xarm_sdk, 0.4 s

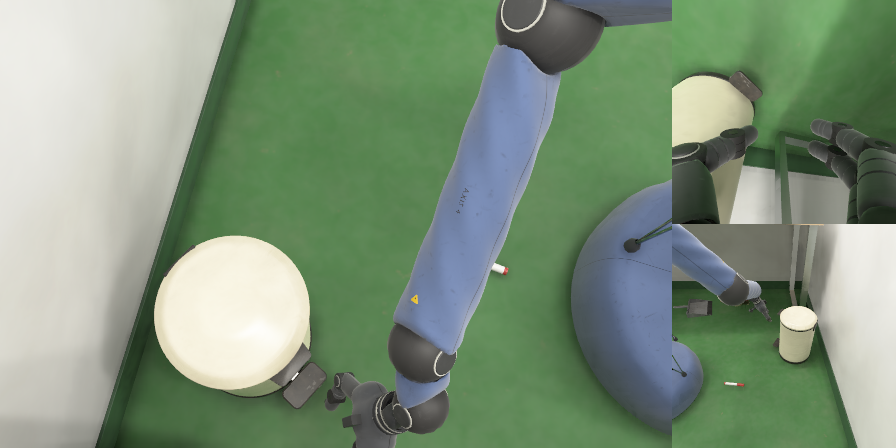R 797 -217 255, 42 -11 -90, 41 91 8, 65, tips 0 -45 172, 15 43 173, -15 43 173. Camera 817 -241 1411, -18 -23 -96, -84 54 3
arm.set_servo_cartesian([797.1, -216.7, 255.4, 174.6, 25.3, 153.5])
arm.set_gripper_position(365)
arm.move_thumb(0.0, -44.8, 172.2)
arm.move_index(15.2, 43.1, 173.4)
arm.move_middle(-15.2, 43.1, 173.4)

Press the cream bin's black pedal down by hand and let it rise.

arm.set_servo_cartesian([797.4, -217.1, 219.7, 174.6, 25.4, 153.5])
arm.set_gripper_position(367)
arm.move_thumb(0.0, -44.9, 171.6)
arm.move_index(15.2, 43.9, 173.4)
arm.move_middle(-15.2, 43.9, 173.4)
